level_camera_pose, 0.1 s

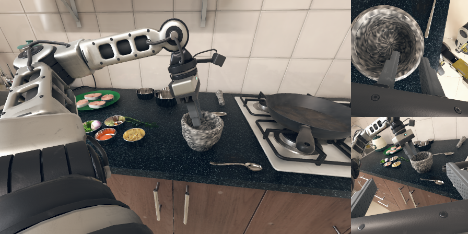R 279 87 19, -53 10 84, 85 7 53, 110. L 60 213 352, 31 95 -7, -21 0 -98, 32. Camera 336, 0 51 86, 100 0 0
R570522255447510584585507553110 L515553338531595493479500402032

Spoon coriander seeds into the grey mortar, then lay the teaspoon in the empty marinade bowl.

L524554332518598496481500402032
